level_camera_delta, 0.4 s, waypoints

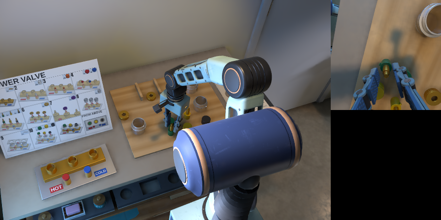R 82 1120 791, 0 100 0, -80 0 60, 30. Base. Camera 1193, 4 79 61, 100 -5 0

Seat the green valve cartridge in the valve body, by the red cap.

R500515500500500500500 B500500500
